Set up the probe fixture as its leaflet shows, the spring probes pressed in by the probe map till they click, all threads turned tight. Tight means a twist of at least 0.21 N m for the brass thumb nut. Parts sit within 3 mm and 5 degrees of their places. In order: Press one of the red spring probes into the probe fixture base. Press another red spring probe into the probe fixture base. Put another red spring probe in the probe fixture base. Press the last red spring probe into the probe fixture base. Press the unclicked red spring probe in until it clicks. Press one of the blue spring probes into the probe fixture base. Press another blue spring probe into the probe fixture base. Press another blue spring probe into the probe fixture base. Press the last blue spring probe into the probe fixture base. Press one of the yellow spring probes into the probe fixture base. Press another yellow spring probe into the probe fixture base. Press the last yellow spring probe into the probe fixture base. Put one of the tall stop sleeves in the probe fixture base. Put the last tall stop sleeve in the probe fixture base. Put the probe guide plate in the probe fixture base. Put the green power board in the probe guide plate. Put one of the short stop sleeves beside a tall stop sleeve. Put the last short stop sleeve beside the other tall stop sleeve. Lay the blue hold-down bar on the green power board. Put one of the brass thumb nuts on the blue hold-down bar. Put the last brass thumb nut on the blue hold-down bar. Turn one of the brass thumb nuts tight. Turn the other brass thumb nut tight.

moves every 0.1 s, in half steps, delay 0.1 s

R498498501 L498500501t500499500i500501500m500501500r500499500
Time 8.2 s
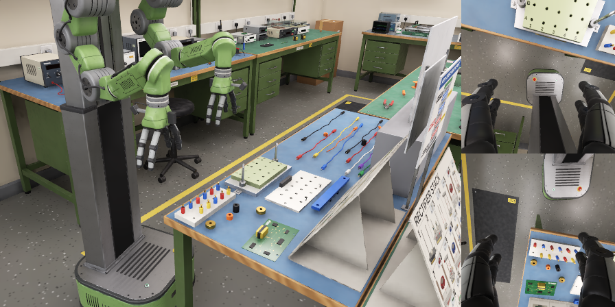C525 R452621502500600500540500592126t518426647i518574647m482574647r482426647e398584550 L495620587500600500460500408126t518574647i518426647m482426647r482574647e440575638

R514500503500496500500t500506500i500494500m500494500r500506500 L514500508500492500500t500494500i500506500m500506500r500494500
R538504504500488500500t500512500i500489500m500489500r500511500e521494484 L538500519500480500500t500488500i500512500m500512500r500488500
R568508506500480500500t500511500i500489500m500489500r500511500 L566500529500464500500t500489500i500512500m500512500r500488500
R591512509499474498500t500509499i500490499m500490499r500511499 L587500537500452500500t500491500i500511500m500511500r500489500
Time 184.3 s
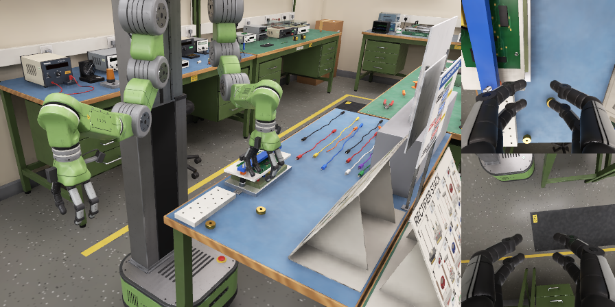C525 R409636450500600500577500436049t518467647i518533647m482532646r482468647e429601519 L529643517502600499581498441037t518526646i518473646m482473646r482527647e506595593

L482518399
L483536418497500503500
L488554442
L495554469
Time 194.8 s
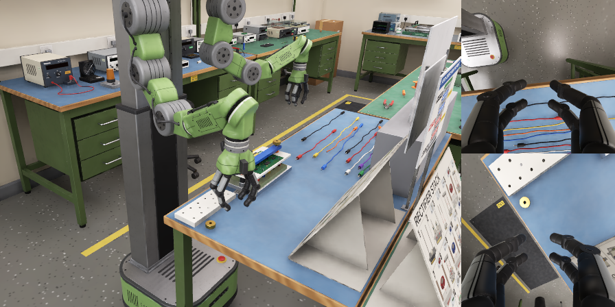C525 R506635465499600500591501541038t518473647i518527647m482527646r482474647e460599521 L580635684500600499570500571036t519526647i518473647m482474646r482525647e518592643

L499498501
B496500500
B483499500
B468498501
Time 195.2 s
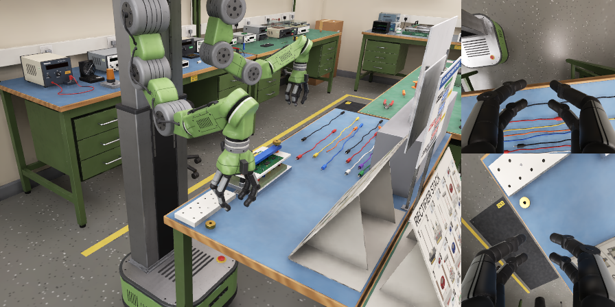C525 R505635466499600500591501541038t518473647i518527647m482527646r482474647e459599521 L579635685500600500570500571036t519526647i518473647m482474646r482525647e518592643

B460498502
B462498502
B473499501
hold
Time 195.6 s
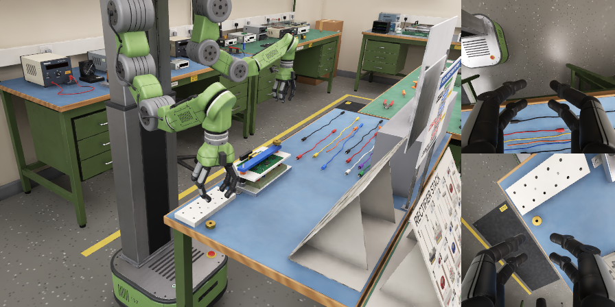C525 R491634475500600499591500541038t518473647i518527647m482527646r482474647e447599529 L564634695501600499570500571036t519526647i518473647m482474646r482525647e505592652

hold
R519510487501500501500
hold
hold
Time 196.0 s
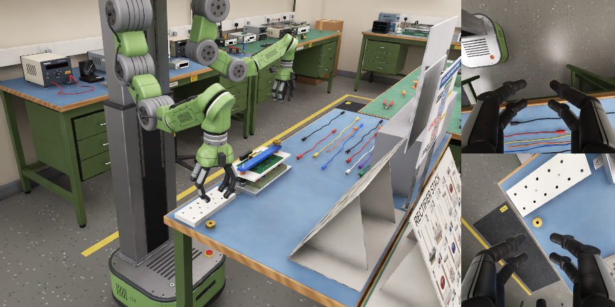C525 R493635474499600500591501541038t518473647i518527647m482527646r482474647e446599530 L566635694499600500570501571036t519526647i518473647m482474646r482525647e503592653

hold
R487494507
hold
hold
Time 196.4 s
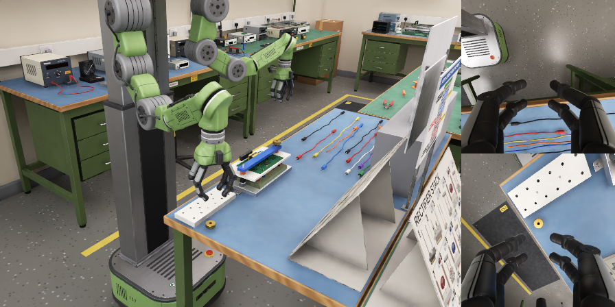C525 R491634476500600499591500541038t518473647i518527647m482527646r482474647e445599531 L564635695500600499570500571036t519526647i518473647m482474646r482525647e503592653

hold
R500518497
R497538500
R494560500
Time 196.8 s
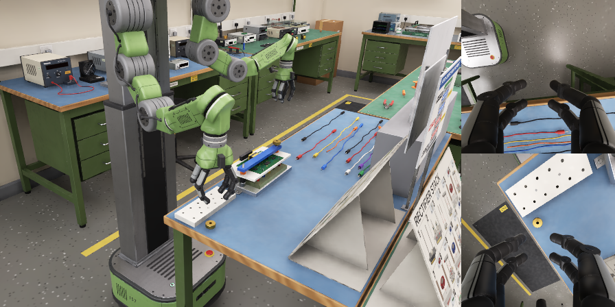C525 R492637475500600500591501541038t518473647i518527647m482527646r482474647e445600530 L565635694500600500570500571036t519526647i518473647m482474646r482525647e503592653

R497572500
R499572499
R500564497501500499500
R500548497
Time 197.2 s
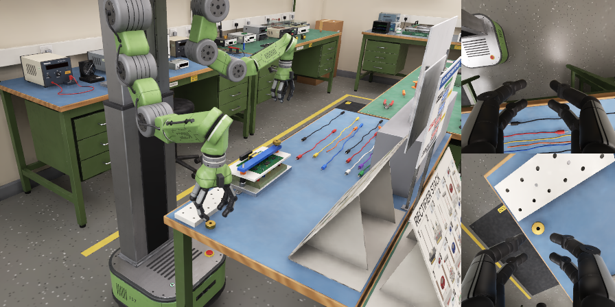C525 R492652475499600500591500541038t518473647i518527647m482527646r482474647e444605532 L565635695500600500570500571036t519526647i518473647m482474646r482525647e503592653

R499530499
R497514500
hold
hold
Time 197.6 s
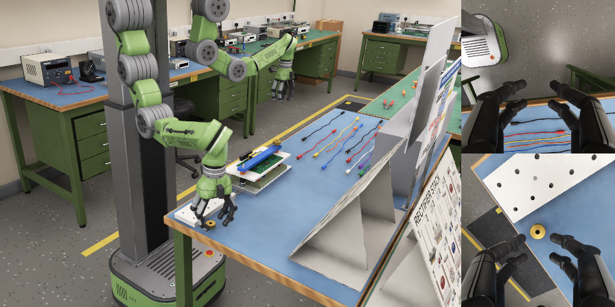C525 R492657474500600501591500541038t518473647i518527647m482527646r482474647e443606532 L565635695500600500570500571036t519526647i518473647m482474646r482525647e503592653

R499498501
R499502501e500514500
R497514503
R496528507
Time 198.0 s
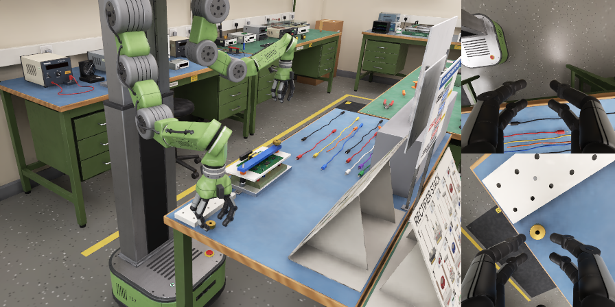C525 R492658475500600500591500541038t518473647i518527647m482527646r482474647e443607533 L565635695500600500570500571036t519526647i518473647m482474646r482525647e503592653

R497526506
R496522504
R497510500
hold
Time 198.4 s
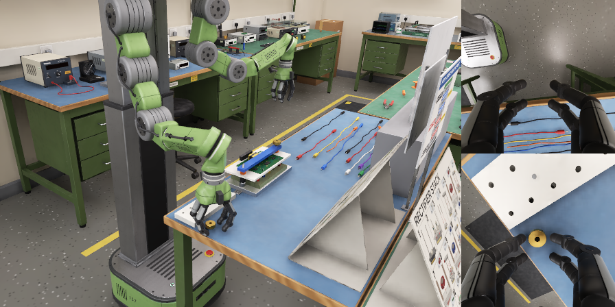C525 R492663476500600501591500541038t518473647i518527647m482527646r482474647e442609534 L565635695500600500570500571036t519526647i518473647m482474646r482525647e503593653

R499500499
hold
Rt500503500i500497500m500498500r500503500 L500498497500498500500
R497500500t500505500i500495500m500496500r500505500 L519498482500488500500
Rt500505500r500505500 L540498464500476500500
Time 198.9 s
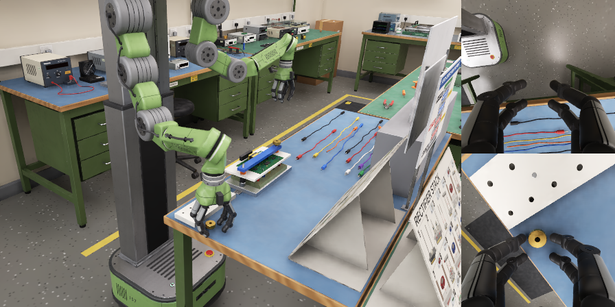C525 R492663475500600500591500541036t518475647i518526647m482526646r482475647e442609534 L565635694500600500569500572036t519526647i518473647m482474646r482525647e504593653

Rt500505500i500495500m500496500r500505500 L550498437500462500500
Ri500496500m500496500 L549500413500454500500
Rt500501500i500499500m500499500r500501500 L541500399500450500500
Rt500507498i500491497m500492498r500509497 L531498394499450499500e506506469
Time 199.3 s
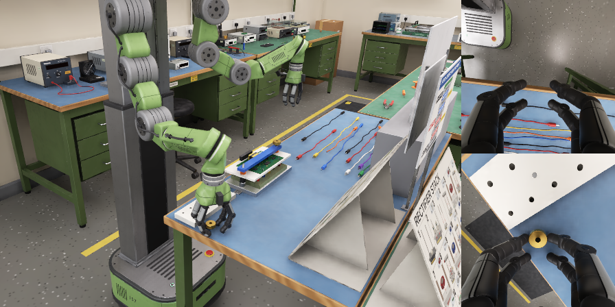C525 R492664475500600500591500541027t518479647i518522647m482521646r482480647e442609534 L576635680499600500546500589036t519526647i518473647m482474646r482525647e508594651

R497496500t500513495i500482493m500484494r500517493e500498500 L522498391499450499500e497498466
R497488500t500516494i500477491m500480492r500521491 L517498388499450499500e499500467
R500472503500496500500t500514494i500480492m500487494r500513494e503502497 L514498388499452499500e500500469
R501460507500488500500t500513495i500481493m500496499r500505499e506498497 L512498390499452499500e503502469
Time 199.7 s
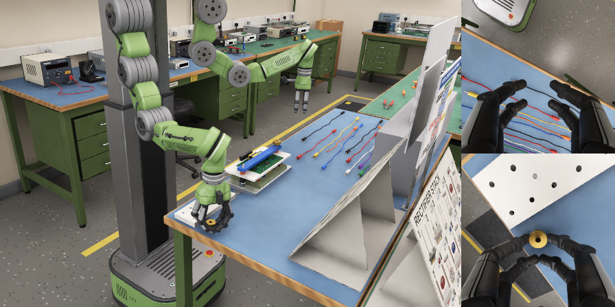C525 R491662475500600500591500541024t518481646i518520646m482507641r482495641e442609534 L581635656500600500511500599036t519526647i518473647m482474646r482525647e508595644

R508464517500468500500t500511496i500485495m500500501r500500501e507496501 L507500390499450501500e503500469
R514476523500448500500t500509497i500487496m500502502r500498502e506496506 L502498391497450500500e505500470
R517484528500436500500t500508498i500489497m500503502r500496502e506494509 L494498391499450499500
R518486530500434500500t500506499i500491498m500505502r500495502 L490498390499450499500
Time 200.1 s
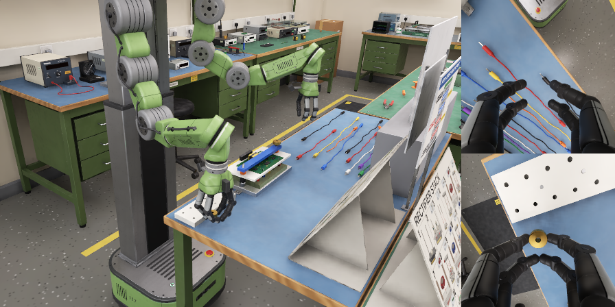C525 R494656479500600500577500564024t518480646i518521646m482509643r482494642e443609535 L582635633500600500476500597036t519526647i518473647m482474646r482525647e509595637

R518486530500434500500t500505499i500493498m500506502r500494502e504498504 L484498390499450499500e497496469
R517488531500434500500t500504499i500494499m500506502r500494502e506504503 L477500391497450500500e495492469
R515486530500434500500i500495499m500505502r500495502e504506504 L468498394497450500500e493496470
R515486530501434499500t500503499i500496499m500504501r500496501e504506504 L463498394497450500500e493500470
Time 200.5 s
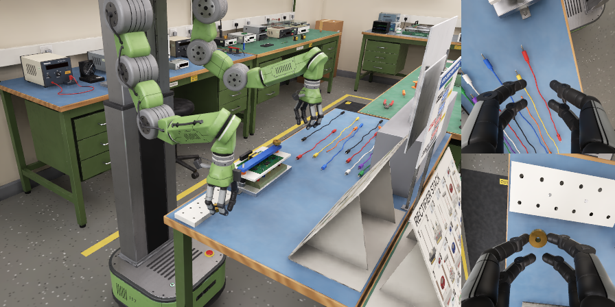C525 R498653485500600500538500593026t518480647i518521647m482515645r482487645e444608537 L579635610500600501443499582036t519526647i518473647m482474646r482525647e508595631

R515486530501434499500i500496499m500504501r500497501 L457498396497450500500e490502470
R514486531500434500500t500502499i500497499r500497501e503496503 L450498401499450501500e489502472
R512486533500436500500e504500504 L437498413500448500500e478502480
R511488534500436500500t500504499i500495499m500499500r500501500e504506504 L423498430499446499500e463500491
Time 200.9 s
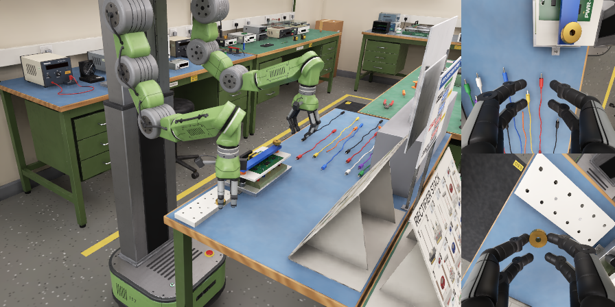C525 R501650491500600500491500600026t518480647i518522647m482519646r482484646e444609539 L569635588500600501418499557036t519526647i518473647m482474646r482525647e506595624

R510486533500434500500t500506499i500492498m500496499r500504499e504506504 L413498462497450500500e448500512
R507484533500434500500t500507498i500490497m500494498r500506498e503502500 L410498493497456500500e442504526
R508484534500434500500t500506498i500491497m500496498r500504498 L425498509499466501500
R507486535500434500500t500504498i500493498m500500499r500500499 L450498509499476501500
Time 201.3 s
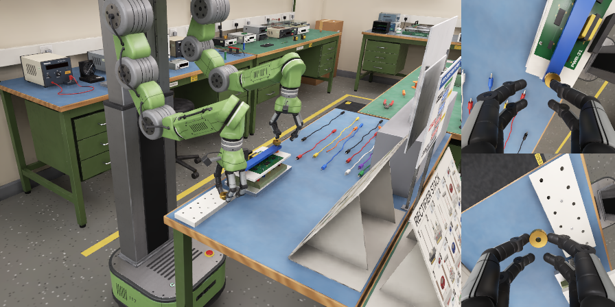C525 R503648498500600500446500584025t518480647i518521647m482515645r482487645e445610541 L552635581501600500403501526036t519526647i518473647m482474646r482525647e495595626

R505488534500434500500t500503499i500494499m500503501r500497501 L477500505
R504488533500434500500t500503499i500496499m500504502r500496502
R503488534501434501500t500504499i500494498m500501501r500498501
R501486535501436501500i500493498r500501500
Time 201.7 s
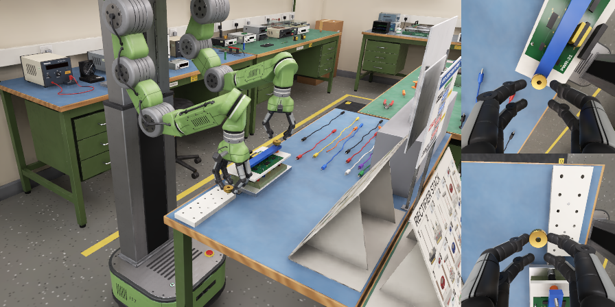C525 R505645505500600500413500550026t518480647i518522647m482517646r482485646e444609544 L548635582500600500402500518036t519526647i518473647m482474646r482525647e491596629

R498484535501436499500i500494499r500501500
R498486535501434499500i500495499m500501500r500499500
R498486535500434500500t500503499
R498486535500434500500i500496498m500502500r500498500
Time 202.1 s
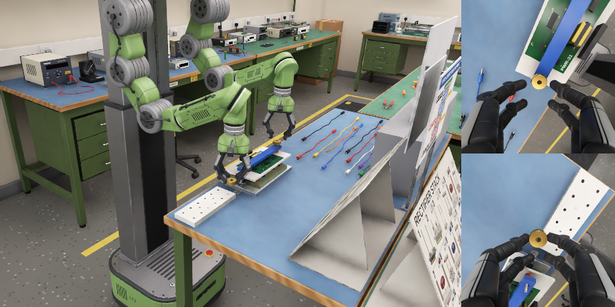C525 R505643512500600500400500504026t518480647i518522647m482517646r482485646e442607546 L548635582500600500402500518036t519526647i518473647m482474646r482525647e491596629

R498486535500434500500m500502500r500498500
R498486535500436500500m500501500r500499500
R500486537501436499500t500505498i500492498m500497499r500503499
R500488537501434499500t500508497i500489497m500493498r500507498
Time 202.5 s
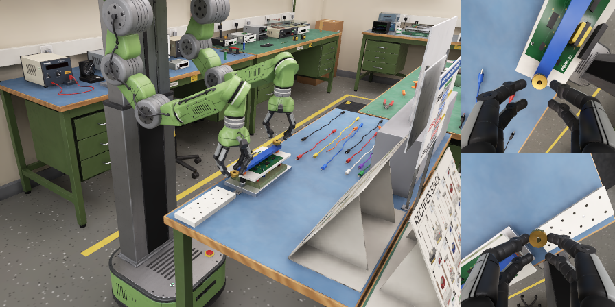C525 R505640519500600500409500458026t518480647i518522647m482519646r482484646e440604549 L548635582500600500402500518036t519526647i518473647m482474646r482525647e491596629

R498488535500434500500t500509497i500487496m500492497r500508497
R498486535500434500500m500494498
R498486535500436500500t500508498i500489497m500498500r500502500
R498486535500436500500t500506498i500490497m500501501r500499501
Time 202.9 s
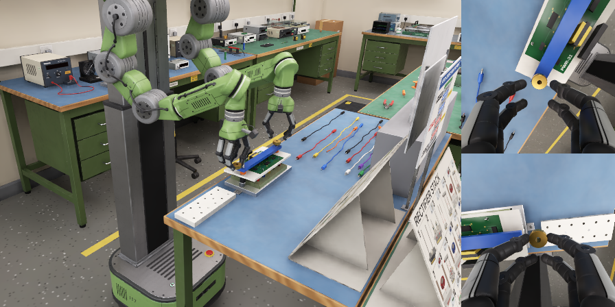C525 R505637527500600500439500420025t518480647i518521646m482511643r482491643e437601552 L548635582500600500402500518036t519526647i518473647m482474646r482525647e491596629

R497488534501436499500t500505499i500492498m500504502r500496502
R498492533501438499500t500504499i500494499m500505502r500495502
R498502524500454500500t500503499i500495499m500505501r500495501
R498512516500474500500i500496499m500504501r500496501
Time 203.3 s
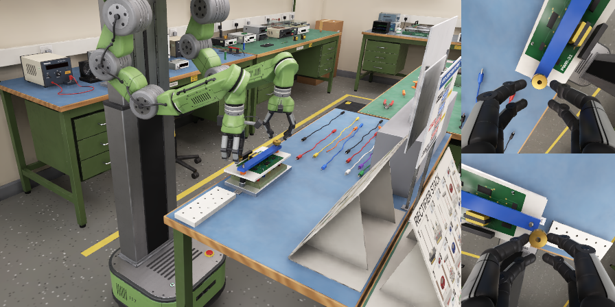C525 R505635534500600500480500402026t518480647i518521647m482515645r482487645e435598554 L548635582500600500402500518036t519526647i518473647m482474646r482525647e491596629

R497512508500488500500t500502499m500503501r500497501
Ri500496499m500503501
Rt500504499i500495499m500501500e489446503
Rt500505498i500493498m500498499r500502499
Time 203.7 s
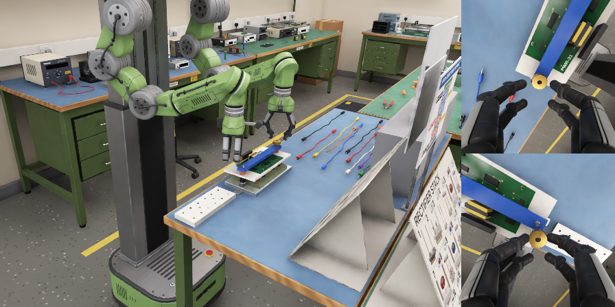C525 R505637535500600500488500401026t518479647i518522647m482519646r482484646e434598554 L548635582500600500402500518036t519526647i518473647m482474646r482525647e491596629

Rt500506499i500492498m500496499r500503499
hold
Rt500505498i500491497m500497499r500502499 L497500503
R500498500t500505498i500493498m500500499 L496500501
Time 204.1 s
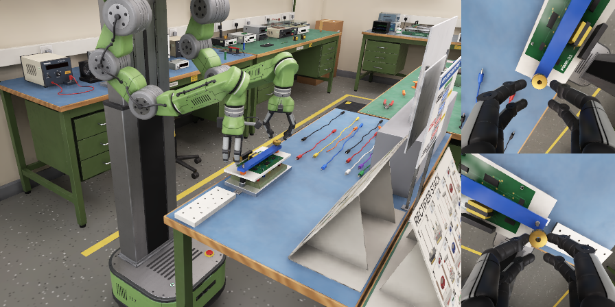C525 R505637535500600500488500401025t518480647i518521647m482516645r482486645e434598554 L548635582500600500402500518036t519526647i518473647m482474646r482525647e491596629

Rt500504498i500494498m500502500r500499500
Rt500503499i500496499m500503501r500497501
Rt500504499i500494498m500502501r500498501 L499498501
Rt500506499i500492498m500498500r500501500
R504500501t500507498i500490497m500496499r500504499 L497506503
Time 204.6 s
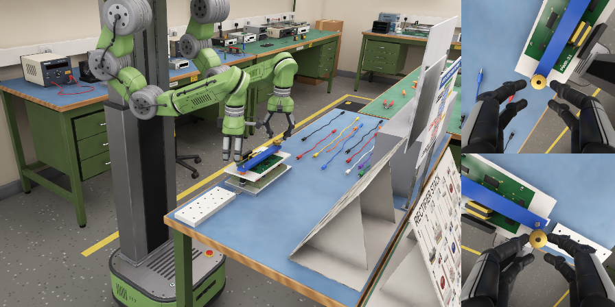C525 R505637535500600500488500401026t518480647i518521647m482517645r482485645e434598554 L547635582500600500402500519036t519526647i518473647m482474646r482525647e491596629

R514500500i500491497m500497499 L497520506
R520500500501498501500t500505498i500493498m500500499r500501500 L497528506
R520500500t500503499i500494499m500503501r500497501e520490495 L499524504
R513502499i500495499m500504501r500496501e511492497 L499514501
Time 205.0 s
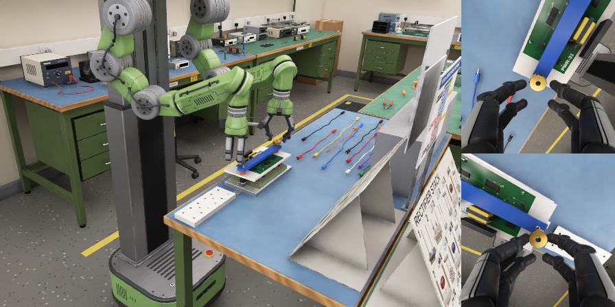C525 R508638535499600500488500401025t518480647i518521647m482514645r482488645e437598554 L547638583500600500402500518036t519526647i518473647m482474646r482525647e490599630

R504504499t500503499i500496499m500504501r500496501e503494500
R499506501t500502499m500503501r500497501e497498500
R496506501e496498501
R496506501t500504499i500494498m500499500r500501500e497498500 L499500501
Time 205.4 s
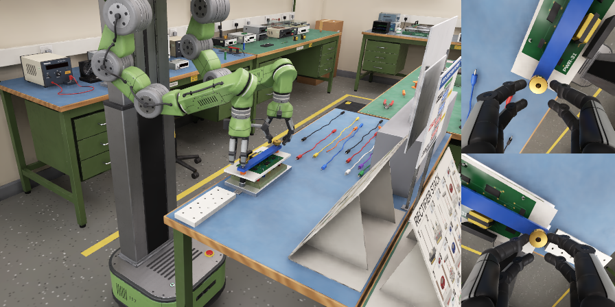C525 R510639534499600501489501401026t518480647i518522647m482518645r482485646e438597553 L547640583500600500402500519036t519526647i518473647m482474646r482525647e490599630

R499506501t500506498i500491497m500496498r500504498e497496500 L499500501e501502499
R499508501t500507498i500490497m500494498r500506498e499496501 Le501504499
R499506501i500491497m500496499r500504498e499496501 Le501504499
R499502501
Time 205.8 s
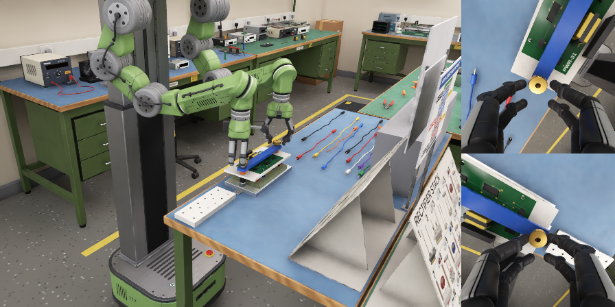C525 R509641535499600501489501401025t518480647i518521647m482516645r482487645e438596553 L547641583500600500402500518036t519526647i518473647m482474646r482525647e490600630

Rt500505498m500500501r500499500
Rt500504499i500493498m500502501r500498501
Ri500494499m500503501r500497502
Rr500497501
R497500503500512500500t500510496i500485495m500493497r500507497 Lt500494500i500507499m500505500r500494500
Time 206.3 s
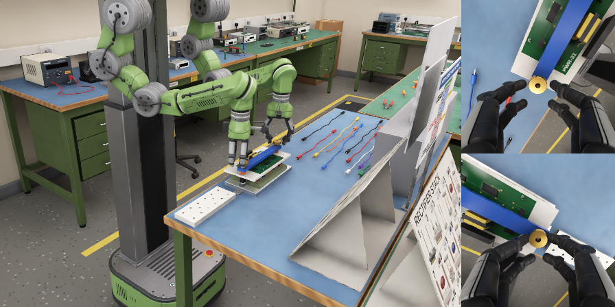C525 R509641535499600501489501401025t518480647i518521647m482515645r482487645e437596553 L547640583500600500402500518036t519526647i518473647m482474646r482525647e490600630

R499500507499536499500t500519492i500472488m500480490r500520490 Lt500489500i500512499m500511500r500489500
R503498511499568499500t500527487i500461479m500469482r500530482 L500498500500514500500t500496499i500507498m500506499r500494498
R506498514500598500500t500527487m500476486r500523486 L504498499500540500500t500489496i500518494m500517494r500483494
R511498514500616500500t500527487i500461479m500478488r500521488 L510500496500572500500t500480490i500531485m500527486r500473486
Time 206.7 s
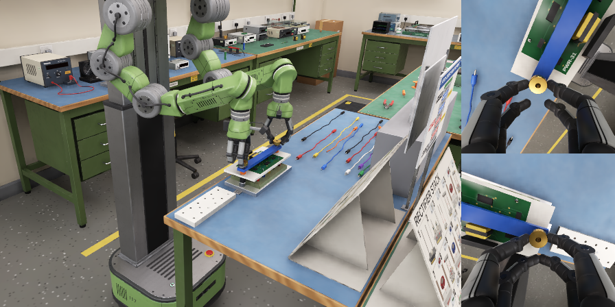C525 R510641535500600500472500404023t518481646i518520646m482507641r482496641e437597554 L547640583500600500402500519025t519520647i518479647m482480647r482519647e490600630

R513498513500622500500t500527487r500521488 L511498492500600500500t500474487i500538480m500531482r500468482
R514498509500622500500e517506497 L511498489500614500500i500536480m500521488r500479487e506492494
R517498506500622500500 L509498486500618500500t500473488i500538480m500521489r500479488
R517498500500622500500 L504498484500620500500
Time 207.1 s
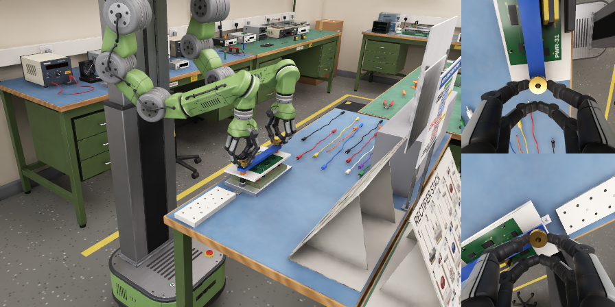C525 R513641538500600500406500466022t518482646i518520646m482506641r482496641e440600554 L550641582500600500436500576022t519519646i518480646m482494640r482505640e492598628

R516498496500622500500 L500498483500620500500
R516498493500622500500 L497498483499620501500
R514498489500622500500 L493498484499620501500
R510498485500624500500 L489498486499620499500
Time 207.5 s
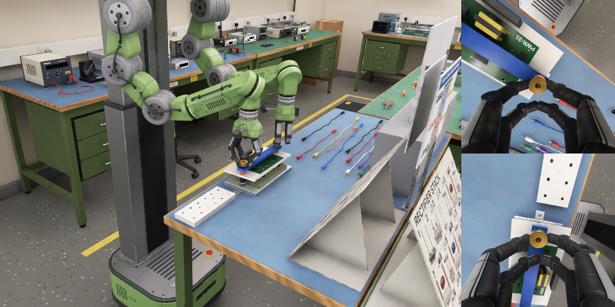C525 R516641538499600500414499551022t518482646i518520646m482506641r482496641e445602553 L551641578499600500517500599022t519518646i518480646m482495641r482505641e494594626

R506498483499624499500 L485498487499620499500
R503498483499622499500 L482498490500620500500
R499498482500622500500 L480498494500620500500i500539478
R493498482501622501500 L479498498500620500500
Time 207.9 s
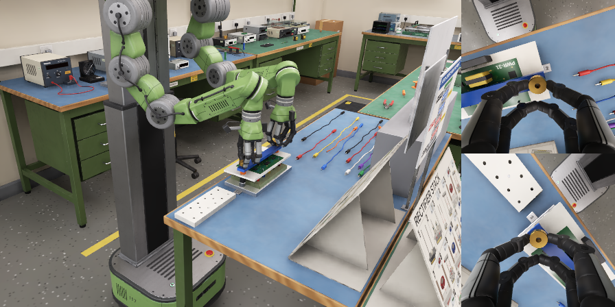C525 R518641534500600500486500599022t518482646i518520646m482506641r482496641e448605551 L549641575500600500586500551022t519518646i518480646m482495641r482505641e493591626

R490498484500622500500 L479498501500620500500
R486498486499622501500 L479498507500620500500
R483498489500622500500 L480498511500620500500
R482498493500622500500 L483498514500620500500
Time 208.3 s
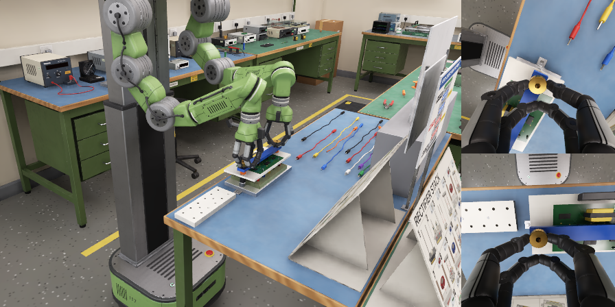C525 R517641531500600500568500573022t518482646i518520646m482506641r482496641e448606550 L545641574500600500594500467022t519518646i518480646m482495641r482505641e490588628

R479498496500622500500 L486498517500618500500e489502511
R480500500501622501500e492502500 L490498518500618500500e490508510
R480500503501622501500 L493498521500620500500
R480498508500622500500 L498498521501620499500e493502510
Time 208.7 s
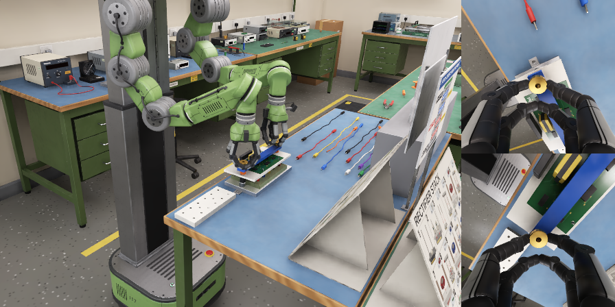C525 R513641529500600500600500494022t518482646i518520646m482506641r482496641e445606551 L542641577499600500536500407022t519518646i518480646m482495641r482505641e488587630

R483498511500624500500i499460478 L503500523501620499500e494506508
R489498511500596500500 L507498521500620500500e497506506
R493498507500548500500 L510498518500620500500
R497498503500514500500 L510498513500592500500e501498501
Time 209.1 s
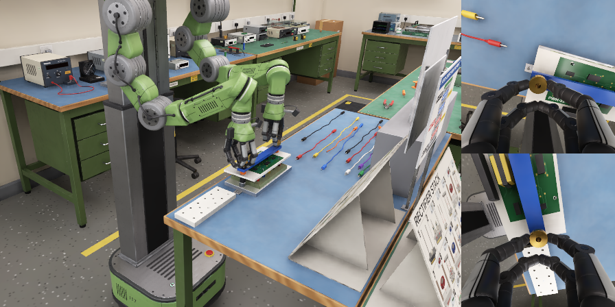C525 R510641531500600500563500423022t518482646i518520646m482506641r482496641e441607552 L542641581499600500452500413022t519519646i518480646m482495641r482505641e486587632

L504498507500546500500
hold
hold
R499498499500496500500t500521491i499469485m500483491r500516491 L500498500500496497500t499480491i500530486m500516491r500483491
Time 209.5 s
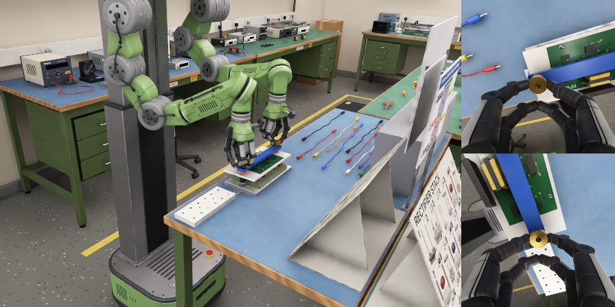C525 R510641532500600500558500419022t518482646i518520646m482506641r482496641e441606552 L543641582499600500420499440022t519518646i518480646m482495641r482505641e486587633

R500498497500490500500t500507498i500488497m500494498r500506498 L500498500500490497500t500493498i500511497m500506498r500494498
R500498497500482500500t500499500i500501500m500501500r500499500 L497498500500482500500t500501500i500499500m500499500r500501500
R501498496500470500500r500499500 L496498499500470500500m500499500
R506498494500438500500t500499499i500502499m500501499r500499499 L493500493500436500500t500501500i500498500m500499500r500501500
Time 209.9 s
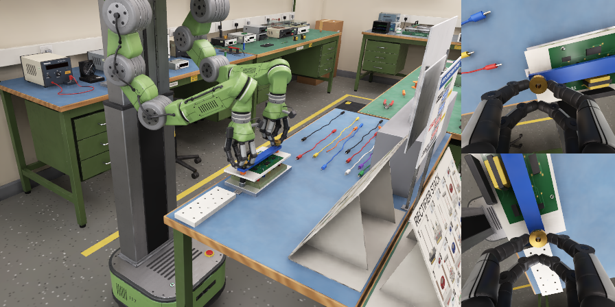C525 R510641531500600500564500423025t518480647i518521647m482507642r482495642e442606552 L543641582500600500424500435024t519520647i518480647m482494642r482506642e486587633

R510498493500404500500t500499500i500502500m500502500r500498500 L490500487500402500500t500501500i500498500m500498500r500502500
R514498492500386500500t500495500i500505500m500508501r500492501 L493500484500386500500t500505499i500494500m500492501r500508501
R516498496500382500500t500494500i500505500m500512503r500485503 L496500484500382500500t500506499i500494500m500487503r500513503
R517498500499382499500t500496500i500503500m500513504r500485504 L499498484500382500500t500504500i500497500m500486504r500514504
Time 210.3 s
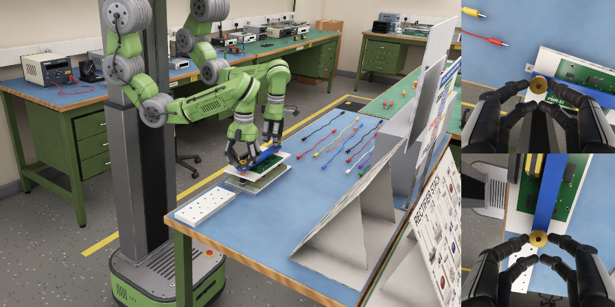C525 R512641530500600500596501473030t518478647i518524647m482510642r482492642e443604551 L542641580500600500475500403030t519523647i518476647m482491642r482509642e487591632

R516500504499382499500t500499500i500500499m500510503r500488503 L502498484500382500500t500500501m500489503r500511503
R514500509500384500500i500499500m500507502r500493502 L506498483500382500500i500501500m500493502r500507502
R513498513500384500500r500496501 L509500486500382500500t500499500m500496501r500504501
R511498514501382499500 L513500490500382500500
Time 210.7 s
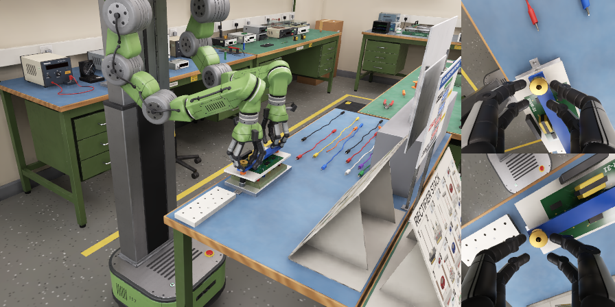C525 R516641530500600500584500555037t518474647i518526646m482524646r482477646e446600551 L543641576500600500557500418037t519526647i518473647m482477646r482523646e489595629

R507498516501382499500 L513498493500382500500
R503498517500384500500 L516498496500382500500m500499500r500501500
R501498518499384499500r500499500 L517498500500382500500
R497498520499382499500 L516498504500384500500
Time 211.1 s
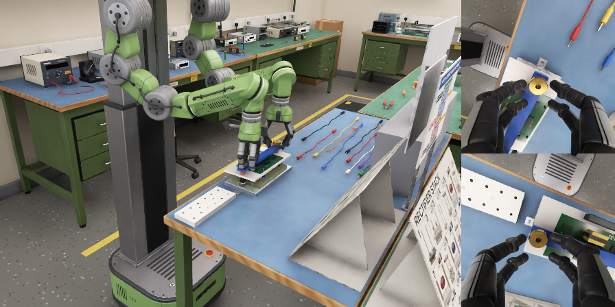C525 R518641533500600501524500597037t518474647i518526647m482525646r482475646e446597551 L546641574500600500598500479036t519526647i518474647m482475646r482525647e492599626

R493498518500382500500 L514498509500382500500
R489500517500382500500 L513498510500382500500e509506497
R486500514500382500500e490490504 L510500513500382500500e506500500
R483498511501384499500e494500503 L507500516501384499500e501498504
